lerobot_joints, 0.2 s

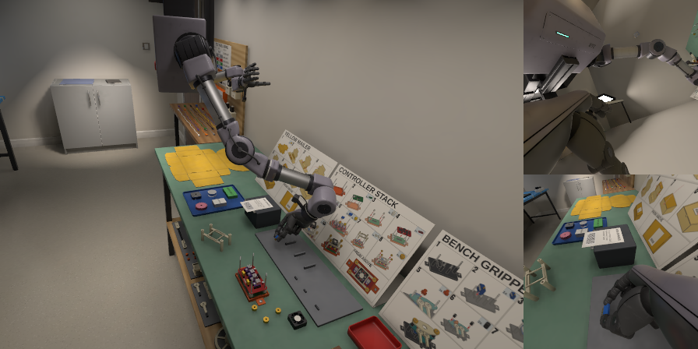R joints 21 27 51 42 -107 -82, 316 -474 52, -61 -20 -77, 13 93 -34, 5, tips 15 32 124, 22 61 125, 5 45 63, -12 42 56, -28 40 51. L joints -11 53 138 158 -36 -166, 358 107 497, 74 -64 18, 66 65 -39, 96, tips 15 12 123, 26 -105 124, 5 -106 125, -16 -106 122, -40 -102 103. Torso joints 619. Base. Camera 7 -1305 727, 24 87 -44, 97 -23 7
{"right_j1.pos": 21.0, "right_j2.pos": 27.4, "right_j3.pos": 51.1, "right_j4.pos": 42.4, "right_j5.pos": -107.1, "right_j6.pos": -81.5, "right_grip.pos": 6, "right_thumb_x.pos": 15.0, "right_thumb_y.pos": 32.4, "right_thumb_z.pos": 124.2, "right_index_x.pos": 21.7, "right_index_y.pos": 60.7, "right_index_z.pos": 125.4, "right_middle_x.pos": 5.0, "right_middle_y.pos": 44.7, "right_middle_z.pos": 62.9, "right_ring_x.pos": -11.7, "right_ring_y.pos": 42.0, "right_ring_z.pos": 56.3, "right_little_x.pos": -27.6, "right_little_y.pos": 39.5, "right_little_z.pos": 51.1, "left_j1.pos": -11.0, "left_j2.pos": 52.6, "left_j3.pos": 138.4, "left_j4.pos": 158.1, "left_j5.pos": -36.4, "left_j6.pos": -166.1, "left_grip.pos": 100, "left_thumb_x.pos": 15.1, "left_thumb_y.pos": 12.0, "left_thumb_z.pos": 123.1, "left_index_x.pos": 25.9, "left_index_y.pos": -105.5, "left_index_z.pos": 124.4, "left_middle_x.pos": 5.0, "left_middle_y.pos": -106.2, "left_middle_z.pos": 125.3, "left_ring_x.pos": -16.1, "left_ring_y.pos": -106.3, "left_ring_z.pos": 121.7, "left_little_x.pos": -39.7, "left_little_y.pos": -102.1, "left_little_z.pos": 103.2, "t1.pos": 619.2, "forward.pos": 0.0, "left.pos": 0.0, "turn_left.pos": 0.0}

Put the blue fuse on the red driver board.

{"right_j1.pos": 18.7, "right_j2.pos": 29.9, "right_j3.pos": 55.1, "right_j4.pos": 42.1, "right_j5.pos": -106.9, "right_j6.pos": -75.0, "right_grip.pos": 0, "right_thumb_x.pos": 17.4, "right_thumb_y.pos": 43.7, "right_thumb_z.pos": 121.1, "right_index_x.pos": 20.6, "right_index_y.pos": 49.9, "right_index_z.pos": 121.9, "right_middle_x.pos": 5.0, "right_middle_y.pos": 44.8, "right_middle_z.pos": 62.9, "right_ring_x.pos": -11.5, "right_ring_y.pos": 41.2, "right_ring_z.pos": 56.7, "right_little_x.pos": -27.2, "right_little_y.pos": 39.0, "right_little_z.pos": 51.6, "left_j1.pos": -11.1, "left_j2.pos": 52.6, "left_j3.pos": 138.4, "left_j4.pos": 158.1, "left_j5.pos": -36.4, "left_j6.pos": -166.2, "left_grip.pos": 100, "left_thumb_x.pos": 15.0, "left_thumb_y.pos": 12.0, "left_thumb_z.pos": 123.1, "left_index_x.pos": 25.9, "left_index_y.pos": -105.4, "left_index_z.pos": 124.4, "left_middle_x.pos": 5.0, "left_middle_y.pos": -106.2, "left_middle_z.pos": 125.3, "left_ring_x.pos": -16.1, "left_ring_y.pos": -106.3, "left_ring_z.pos": 121.7, "left_little_x.pos": -39.7, "left_little_y.pos": -102.0, "left_little_z.pos": 103.2, "t1.pos": 619.2, "forward.pos": 0.0, "left.pos": 0.1, "turn_left.pos": 0.0}
